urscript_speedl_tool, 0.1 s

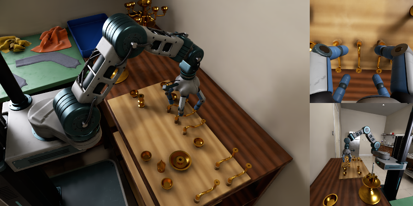R 121 748 711, -1 100 0, 29 0 96, 89, tips 0 -53 158, 54 0 157, 0 54 157, -54 0 158. Base. Camera 853, -1 72 69, 100 1 0

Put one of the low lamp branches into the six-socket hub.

speedl(in_tool([-0.171, -0.084, 0.037, 0.01, 0.00, 0.06]), a=5)
rq_move(114)
set_thumb([0.000, 0.000, 0.000])
set_index([0.000, 0.000, 0.000])
set_middle([0.000, 0.000, 0.000])
set_ring([0.000, 0.000, 0.000])
set_base([0.000, 0.000, 0.00])
